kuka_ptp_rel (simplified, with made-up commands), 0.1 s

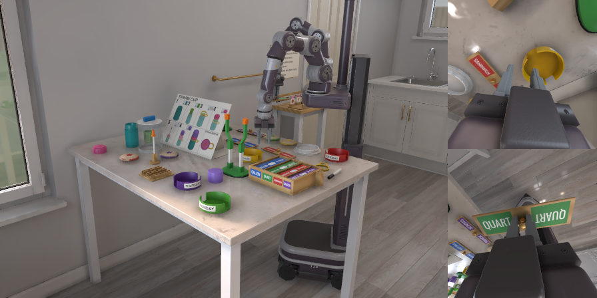R joints 21 10 42 104 1 23 22, 355 -300 1068, 1 0 -100, -70 -72 -1, 17. L joints 48 32 36 97 -2 15 59, 291 446 983, -1 0 -100, 97 26 -1, 38. Torso joints 877. Base. Camera -20 2277 1555, 26 -91 -32, -96 -27 0

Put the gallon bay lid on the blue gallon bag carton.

R: GRIP(11.0)
L: PTP_REL {A1 -3.76, A2 -0.29, A3 0.30, A4 0.48, A5 0.10, A6 -0.57, A7 7.03}
